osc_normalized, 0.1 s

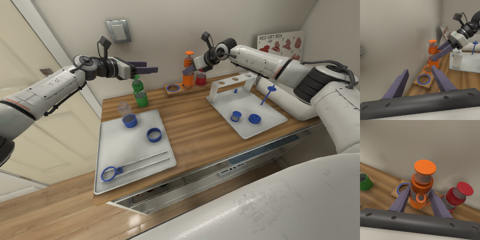R 746 -303 1013, 74 23 -63, 29 -96 -1, 57. L 729 -86 1077, 45 -83 -32, -88 -48 0, 72. Base. Head -20 49. Camera 144 -27 1341, 62 -23 -75, -34 -94 0

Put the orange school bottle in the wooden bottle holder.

[0.057, -0.012, -0.049, -0.002, 0.002, -0.049, 0.27, 0.000, 0.000, 0.000, 0.000, 0.000, 0.000, -0.13, 0.000, 0.000, 0.000, 0.000, 0.000]
